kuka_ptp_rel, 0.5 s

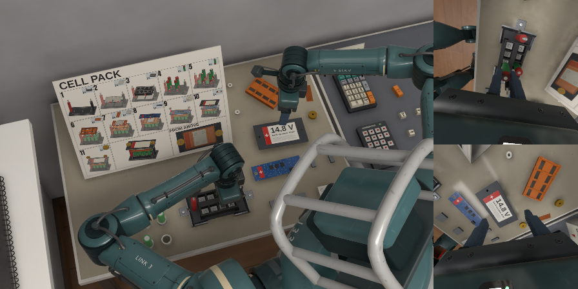R joints 90 38 -106 91 -90 74 -6, 498 -185 917, 0 0 -100, 85 -52 0, 78. L joints 69 30 -87 117 70 -92 -16, 352 72 903, 0 1 -100, 98 -20 0, 17. Torso joints 436. Base. Camera -48 318 2144, 39 -21 -90, -46 -89 2

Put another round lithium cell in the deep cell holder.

L: PTP_REL {A1 -2.27, A2 -0.24, A3 -3.40, A4 -2.52, A5 -3.71, A6 3.92, A7 -0.90}
L: GRIP(10.3)
